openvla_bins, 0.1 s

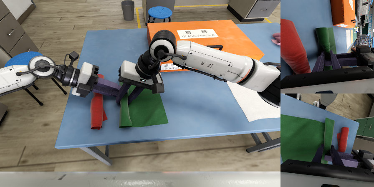R -64 25 502, -47 55 70, -88 -21 -43, 30. L -72 -3 515, 81 27 52, 58 -51 -64, 24. Base. Head 0 55. Camera 458, 0 -57 -82

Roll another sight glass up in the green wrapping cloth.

128 128 127 128 129 128 34 128 128 128 128 128 128 33 128 128 128 128 128
